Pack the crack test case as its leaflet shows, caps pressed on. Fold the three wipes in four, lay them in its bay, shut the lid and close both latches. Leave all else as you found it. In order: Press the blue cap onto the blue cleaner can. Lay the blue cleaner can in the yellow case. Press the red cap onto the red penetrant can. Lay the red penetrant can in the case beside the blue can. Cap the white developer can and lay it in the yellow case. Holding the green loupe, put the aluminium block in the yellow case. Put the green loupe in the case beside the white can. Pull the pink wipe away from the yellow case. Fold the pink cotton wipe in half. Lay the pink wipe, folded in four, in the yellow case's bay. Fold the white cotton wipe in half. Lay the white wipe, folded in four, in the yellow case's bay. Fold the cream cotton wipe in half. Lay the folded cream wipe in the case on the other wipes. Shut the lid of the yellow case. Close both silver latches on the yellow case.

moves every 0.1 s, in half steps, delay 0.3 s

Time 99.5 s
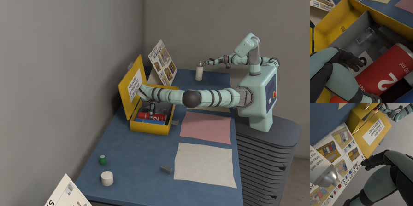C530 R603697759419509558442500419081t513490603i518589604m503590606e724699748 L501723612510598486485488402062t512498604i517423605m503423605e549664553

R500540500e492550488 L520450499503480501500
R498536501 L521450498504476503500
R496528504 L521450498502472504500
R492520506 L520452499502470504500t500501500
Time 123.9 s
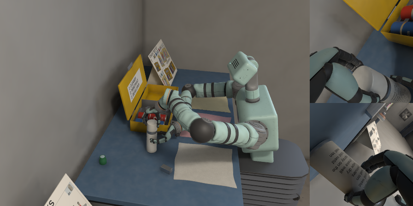C530 R502717544401510504496501400045t513512604i517570605m504570606e557697637 L500698545499600499590501456045t513494605i518437605m504436606e547650465

L501504502
L503504501
L503504501
L503506501
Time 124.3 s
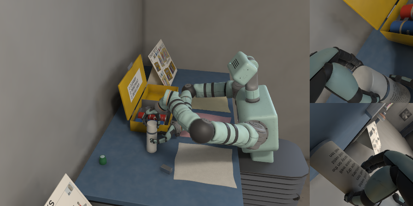C530 R502717544401510504496501400045t513512604i517570605m504570606e557697637 L500699545499600499590501456045t513494605i518437605m504436606e547651465

L503508501
L502510499
R501498502
hold
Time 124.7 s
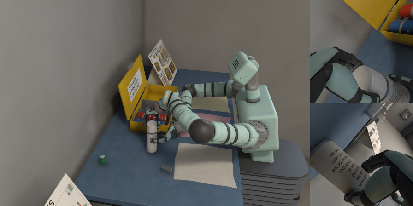C530 R502717544401510504496502400045t513512604i517570605m504570606e557697637 L500699545498600499590501457045t513494605i518437605m504436606e547651465

hold
Lt502485499i500510498m500506498
L503504501
L503502501
L503498501
L503496501
L503494501
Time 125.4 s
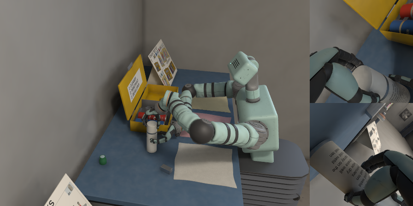C530 R502717544401510504496501400045t513512604i517570605m504570606e557697637 L500699545498600499590501456045t513494605i519437605m503436605e547651465

L503492501
Rt502533490i500478496m499488498 L503492501
hold
hold
hold
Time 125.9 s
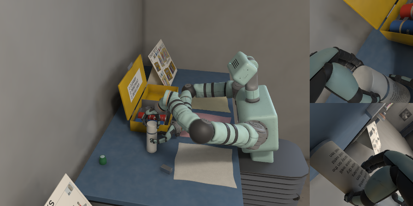C530 R502717544401510504496501400045t513512604i517570605m503570606e557697637 L500699545499600499590501456045t513494605i519437605m503436605e547651465

hold
hold
L503496501
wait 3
Lt500491500i499506499m500503499
Lt500498500i500501500m500501500
Lt500501500i500499500m500499500
Lt500501500i500499500m500498500
Lt500502500i500498500m500498500
Lt500502500i500498500m500497500
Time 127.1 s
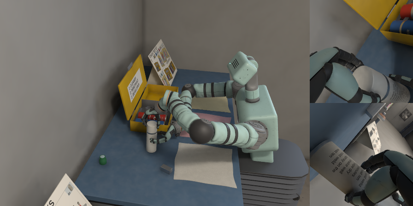C530 R502717544401510504496502400045t512512604i517570605m502570606e557697637 L500699545498600499590501456049t513496605i519435605m503434605e547651465

Lt500507500i500489500m500490500
L503498501t500510500i500485500m500485500
Lt500507500i499487500
Lt500501500
Lt500497500
hold
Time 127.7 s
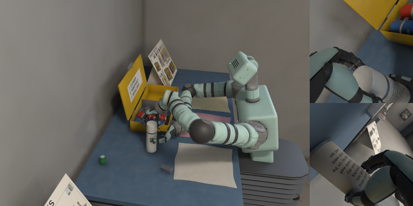C530 R502717544401510504496501400045t512512604i517570605m502570606e557697637 L500699545499600499590501456068t513504605i519423606m503423606e547651465

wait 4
L503494501
L502488499
L499480498
L496470496
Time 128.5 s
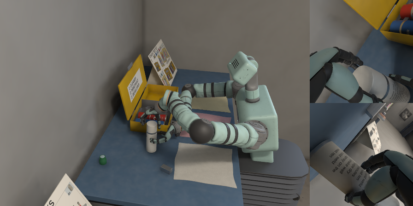C530 R502717544401510504496501400045t512512604i517570605m502570606e557697637 L500699545499600499590501456071t513502605i518419606m503419605e547651465

L491464491500498500500
L483460484500494500500
L473464478500494500500
L463474469500494500500
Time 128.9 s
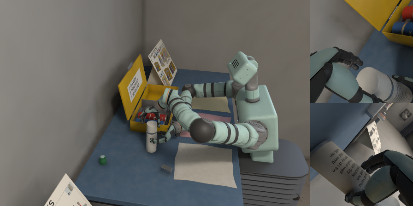C530 R502717544401510504496501400045t512512604i517570605m502570606e557697637 L499694544499600499590501457071t513502605i518419606m503419605e548649464

L453486463500492500500
L448496459500490500500
R503494501 L443502457501488502500
R504488503 L441506458501488502500
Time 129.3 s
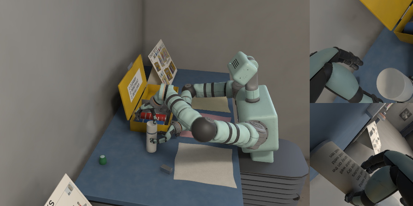C530 R502717544401510504496501400045t512512604i517570605m502570606e557697637 L491688538499600500592500461071t513502605i518419606m503419605e549649463

R503478505499500498500 L441512458500488500500
R504464509 L442516464498488501500
R505452515498500496500 L441522471498488501500
R503440525498500492500 L442528477501488502500
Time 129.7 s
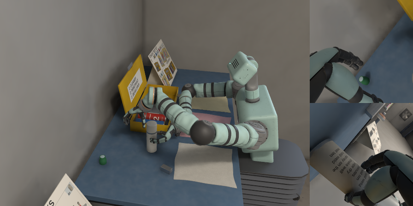C530 R502716544401511504496502400045t513512604i518570605m502570606e557696637 L478690528500600500595500469071t513502605i518419606m503419605e547653463

R504438536496498488500m501488497e507436532 L443534484501490502500
R505444547496498482500 L441540489499490503500
R503450556496500478500 L440544492499488503500
R502458564494500474500 L442546495499488503500
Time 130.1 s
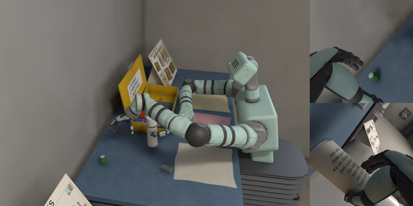C530 R502706549401516504496501400045t513512604i518570605m502570606e557685643 L464696522501600500597499478071t513502605i518419606m503419605e542658468

R505464569493498472500 L446544495499488503500
R504468572492498470500 L456536497499490503500
R504472572492498470500 L468526498499494503500
R504478572494498470500 L479516499499496503500
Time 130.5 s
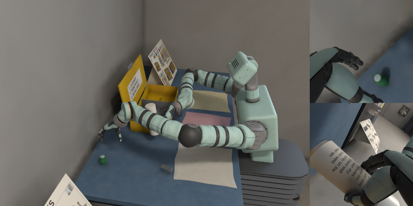C530 R503697561406533502497497400045t513512604i518570605m503570605e565671655 L450706520501600500599499486071t513502605i518419606m503419605e536665479

R503486570493498468500 L491506500
R503492565493498468500 L500500500
R502496564493500468500
R500498563492502470500e532468511
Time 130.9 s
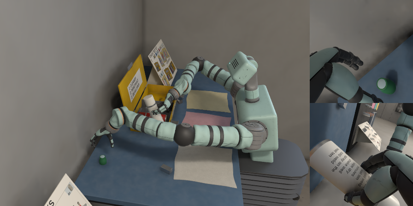C530 R504693576416553498498492400045t513512604i518570605m503570605e576657665 L443712519500600500600500490071t513502605i518419606m503419605e534669485

R498500559493502472500
R501506560492498470500
R502508562491498469500
R502510562491498469500
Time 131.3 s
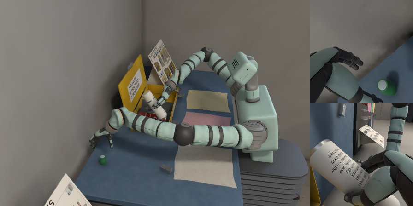C530 R504693590430571494495487401045t513512604i518570605m503570605e585650669 L443712519500600500600500490071t513502605i518419606m503419605e534670485

R501508560494498470500
R501508560494498470500
R501510560491498469500
R500514558491498469500e485540501
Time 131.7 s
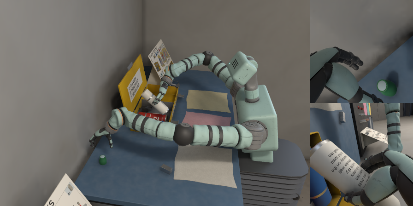C530 R505696603448585488494482402045t513512604i518570605m503570605e587659674 L443712519500600500600500490071t513502605i518419606m503419605e534670485

R497518557494498470500e479546497
R498526555496498469500e473544491
R497530548493498468500e469550486
R497532544493500468500e464562482
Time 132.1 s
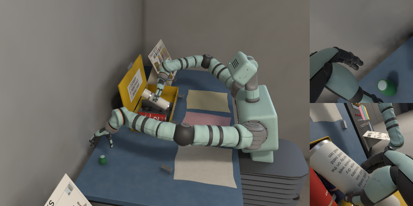C530 R505699616469593481491478403045t513512604i518570605m503570605e585666675 L443712519500600500600500490071t513502605i518419606m503419605e534669485

R497540539496500469500e462572477
R497536530496500473500e464562473
R498530523496500479500e469550473
R501520515498500487500e478534478
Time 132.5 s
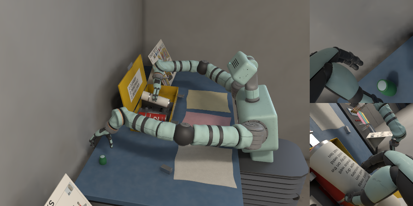C530 R505706627492597476487475404045t513512604i518570605m503570605e579679673 L443712519500600500600500490071t513502605i518419606m503419605e534669485

R504512507500500491500e482520482
hold
R504500498
hold
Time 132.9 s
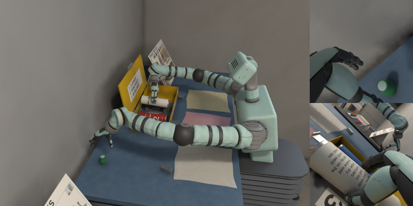C530 R505712631504596473484474405045t513512604i518570605m503570605e576686670 L443712519500600500600500490071t513502605i518419606m503419605e534669485

hold
hold
hold
hold
R503494496 L505496497
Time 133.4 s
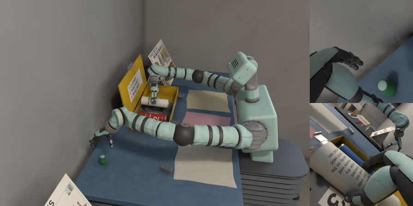C530 R505713631506596473484474405045t513512604i518570605m503570605e576686669 L443712519500600500600500490071t513502605i518419606m503419605e534670485

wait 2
R504496498
R504500498 L504500500
R503502496 L504506498
R502508495499500498500e489518487 L502516499
R502514495498502496500e488524486 L502524499
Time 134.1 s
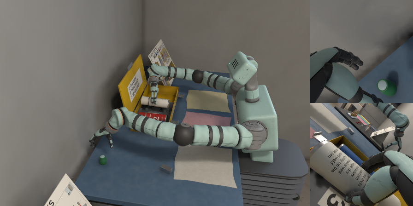C530 R505713631506596473484474405045t513512604i518570605m503570605e575686669 L443712519500600500600500490071t513502605i518419606m503419605e534670485

R499520494e491524487 L502530499
R500520496e491522487 L500530500
R502520495499500498500e491522487 L502534499
R502520495e494518487 L504534498
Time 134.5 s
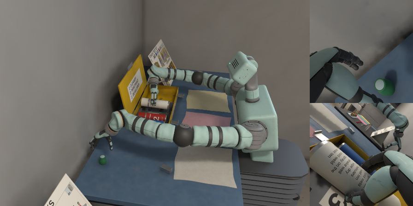C530 R504716630507596472482474405045t513512604i518570605m503570605e575691668 L442717519500600500600500491071t513502605i518419606m503419605e534672486

R503520496e495520489 L504532498
R504518498502502499500e495520489 L504524500502500499500
R504508498 L504516500
R504500498 L504508500
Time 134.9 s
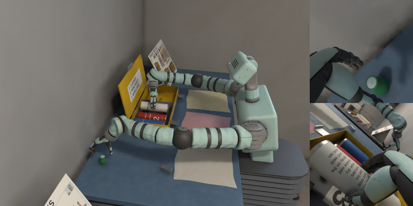C530 R504722629508596472482474405045t513512604i518570605m503570605e574695667 L442725519500600500600500490071t513502605i518419606m503419605e533676486

hold
L505498497
hold
hold
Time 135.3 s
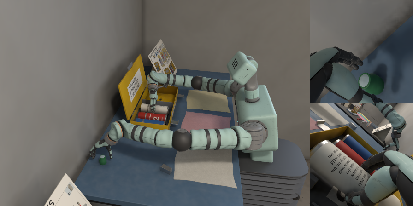C530 R504724629508596472481474405045t513512604i518570605m503570605e574697667 L441729519500600500600500490071t513502605i518419606m503419605e533678487

hold
R504498498
R504500498
R504502498e491514487
R502504499e491518487
